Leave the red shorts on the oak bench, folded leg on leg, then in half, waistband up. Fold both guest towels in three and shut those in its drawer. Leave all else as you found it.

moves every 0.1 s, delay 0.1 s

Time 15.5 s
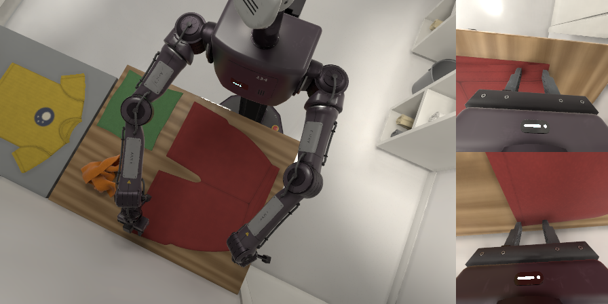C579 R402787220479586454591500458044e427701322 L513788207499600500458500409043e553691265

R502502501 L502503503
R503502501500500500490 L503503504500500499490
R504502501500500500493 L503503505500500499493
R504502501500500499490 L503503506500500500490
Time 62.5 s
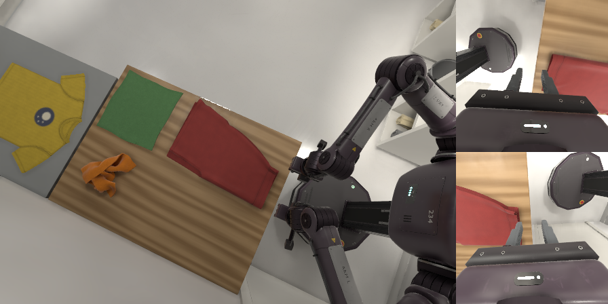C579 R566752277500600499592500460040e613659330 L552752237500600501408500540040e573657170

R474522501497501502500 L478517508503502499489
R474525500497501502500 L477517508503501499500
R477525500498501502490 L480516508502501499500
R481525499 L483515507
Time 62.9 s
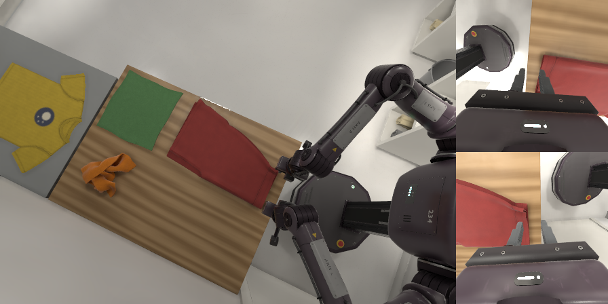C579 R555761277499600496591500459037e608666327 L542759241502600504409500541029e570662174

R484527498499500501500 L484513507502500500497
R486528497498500501500 L486512506
R489528497e491519486 L488512505
R493527497e492516485 L491510505
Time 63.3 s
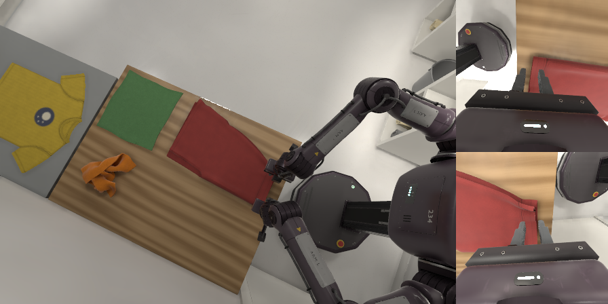C579 R547774276498600494591499458027e604675322 L534766244503600506409500542026e567667179

R495524497 L494507504
R498518497 L496504503
R500512499 L498503502
R503506505 L498503504
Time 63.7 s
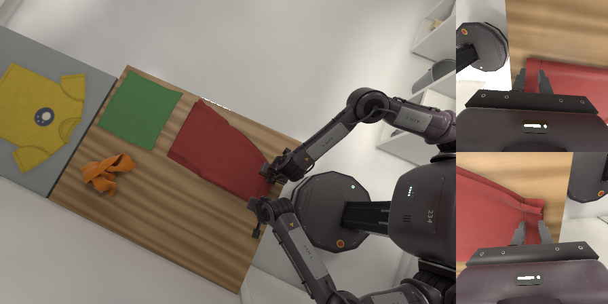C579 R544784275498600494591500458027e601681317 L531770245503600506409500542026e566669183

R506501510500501501497 L497504507
R507499513500501501509 L497505508
R507499513500500500500 L497505508
R507500513 L497504508
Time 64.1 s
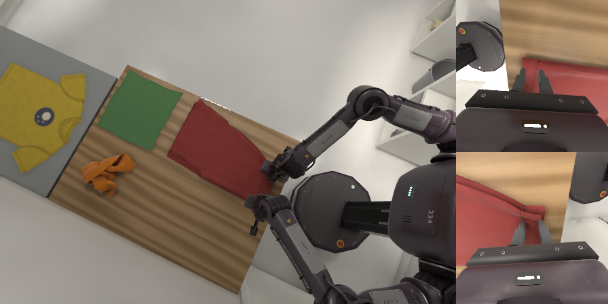C579 R545786279497600494590500457027e603681322 L529772248503600506409500542026e565672187

R507500513 L496504507
R507500513 L496505507
R508500513 L497505507
R508500512 L497505507
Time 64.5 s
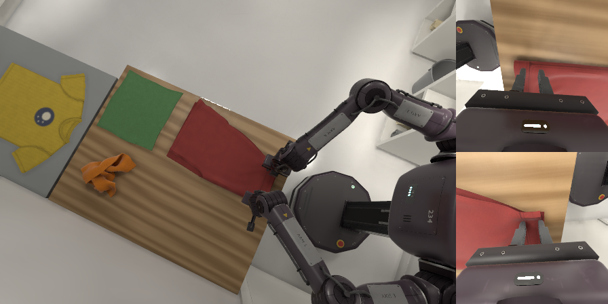C579 R548786284497600494591500458026e605681327 L526775251503600506409500542026e565674192

R507499512 L497505507500501500500
R507499513 L497505507
R507500512 L497504507
R504500507 L498502504
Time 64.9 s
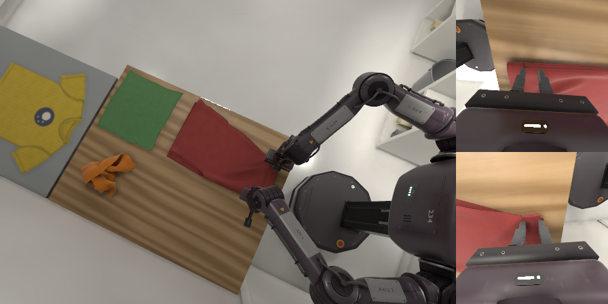C579 R551786290497600494591500458026e607680332 L524777255503600506409500543026e565676196

R502499502
hold
hold
hold
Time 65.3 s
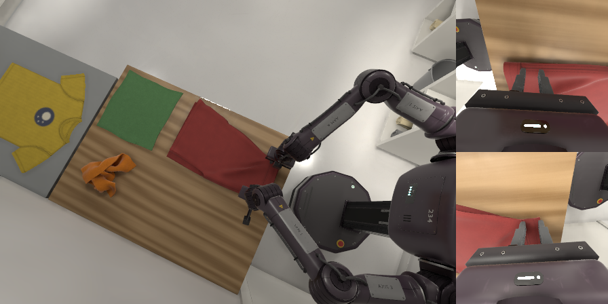C579 R551786291497600494591500458026e608680332 L524778256503600506410500543026e565676197

hold
R500491501500500500497e499493496 L503499502500500500497
R498483501500500500492e500490497 L504499504500500500493e501499508
R495482500e499493496 L505499506
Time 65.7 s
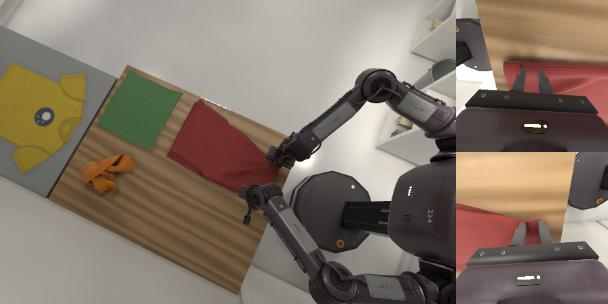C579 R550784291497600494591500458026e608678332 L524778256503600506410500543026e565677197

R490486499 L505500506500500501490
R485493496 L505504505
R481498494500500500496 L504506503
R483501493 L502506502
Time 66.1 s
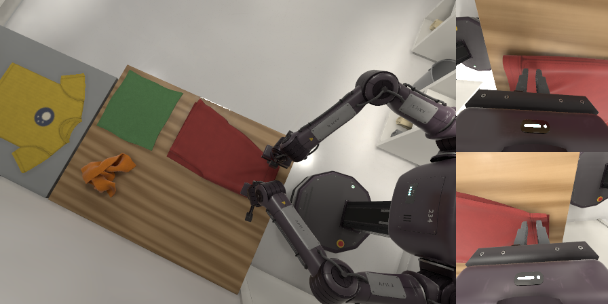C579 R545779290497600494591500458014e607676329 L526779259503600506410500543016e565676199

R487501494 L502505501
R494500497
hold
L501499500
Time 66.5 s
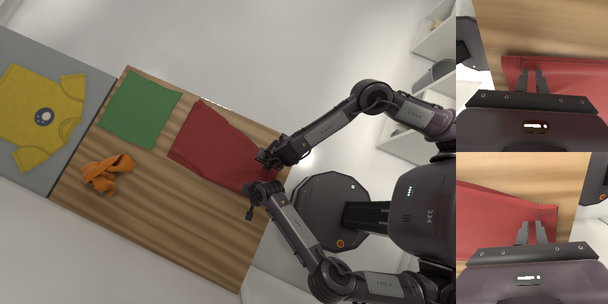C579 R540780289497600494591500458014e604678323 L526781259503600506410500543016e565678200

hold
R501500500 L501500499
R501506500 L501505499
R502513500 L502510499
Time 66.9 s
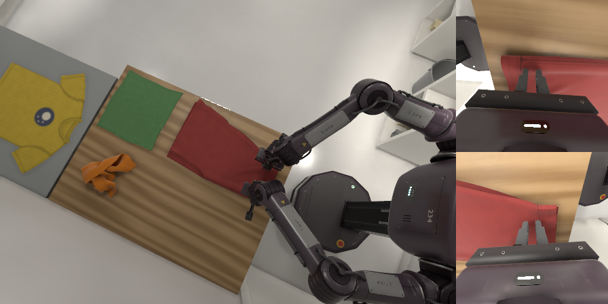C579 R540780289497600494591500458014e604678323 L526781259503600506410500543016e565678200

R502514500 L502511500
R501511500 L501510500500500500497
R501508500 L501507500500500500496
R502506499 L502505499500500500508
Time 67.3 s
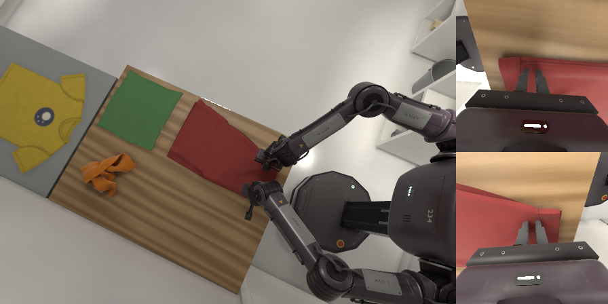C579 R540787289497600494591500458014e603682322 L526786259503600506409500543016e565681201

R505503497 L506502497
R509500494 L509500494
R511500492 L511500492
R512500492 L512500491
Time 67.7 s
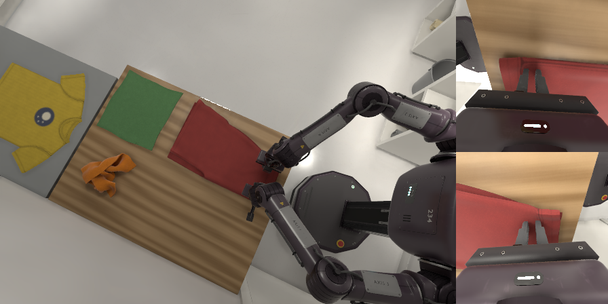C579 R542787287497600494591500458014e603682323 L529787257503600506410500543013e565681198

R512500492 L512500491
R511500493e500499500 L511500492
R508500495e499498497 L507500495
hold
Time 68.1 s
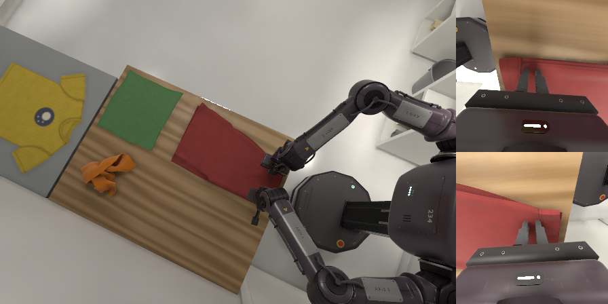C579 R546787284497600494591500458014e604681324 L532787254502600506409500543013e564680193

hold
hold
R505500497 L506499496
R509500494 L509499493
R512500492 L511500491
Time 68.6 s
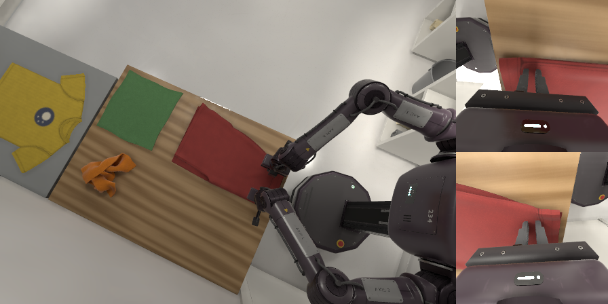C579 R547787283497600494591500458014e604681325 L534787253503600506410500543013e564679191

R513500491 L513500491
R514500490 L513500491
R513500490 L513500491e501496494
R512500492 L512500492e501496494
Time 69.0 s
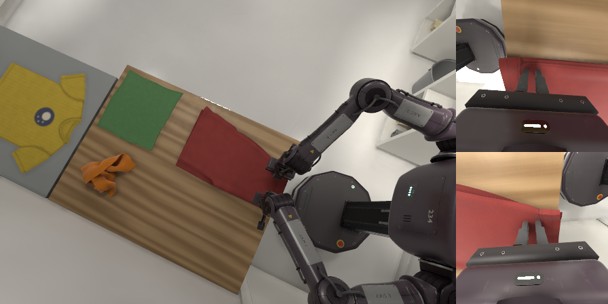C579 R552787279497600494591500458014e604681326 L539787249503600506409500543013e564678186

R511500493 L511500493
R509500494 L508500494
R506500496 L506500495
R504500498
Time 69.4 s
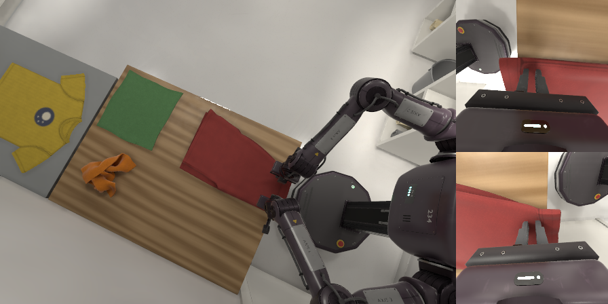C579 R556787276497600494591500458014e605681326 L542787247503600506410500543013e565677184

hold
L502500500
hold
R501499500500500500503 L502499500500500500503
R502493499500500501503 L501493499500500501500
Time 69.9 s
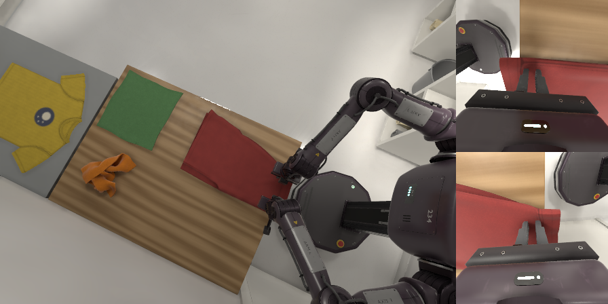C579 R557787276497600494591500458014e605681326 L543787246503600506410500543013e565677183

R502486499501500503508 L501486497500499503508
R503481499501500506500 L503482497501499506500
R506480498501500508510e506485508 L506481497503500508510
R509484497502500511500 L507483496504500510500
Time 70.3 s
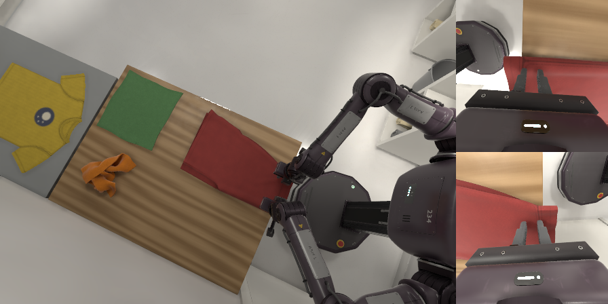C579 R558780275489599495590508458033e607676330 L544780245495600508410492542032e566673177

R510488495502499513511 L510488495505501511512
R512491494502499514500 L513491494505500512500e505503475
R514492494502499515510 L514492494506500513510e505510474
R514493494502498516500 L514493494507500514500
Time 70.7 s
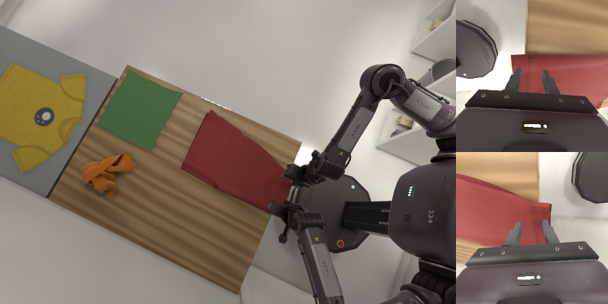C579 R562776273471596498588525459050e609673332 L548776243479597515412475541050e568672169

R514495494502498516508 L514495495507500514508
R513497496503499516500 L512497496506500514500
R511500497503498515507 L510500496506500514507e504514485
R509503496503498515500 L509503497507500514500e505524480
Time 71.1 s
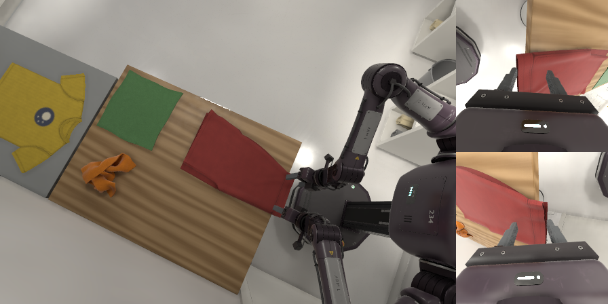C579 R567774271449586500580548463068e609672333 L553775241459588525420453537068e570675160

R509505496504498515506 L510505497507500514505e508527478
R508507496504498514500 L509506497506500513500e510526479
R507508497504499513500 L507508497505500512500e509522481
R505509499503499511500 L505509499505500510500e506511492
